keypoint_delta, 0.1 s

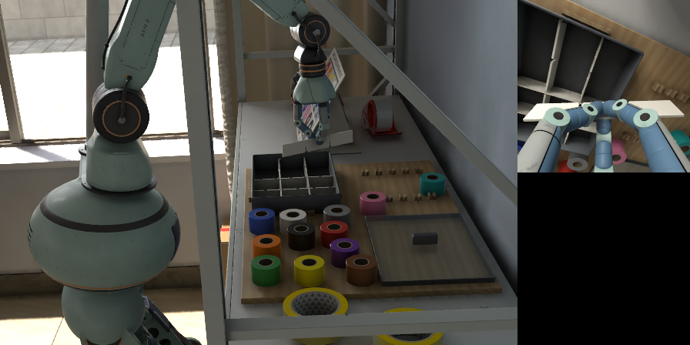R 105 613 1648, 4 100 -3, 99 -5 -14, 0, tips 0 -7 146, 6 2 146, -8 5 147. Base. Camera 736, -2 39 92, 100 5 0

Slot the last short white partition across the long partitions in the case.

R454505513495501508509499488t500514491i480489486m521488486 B500500500
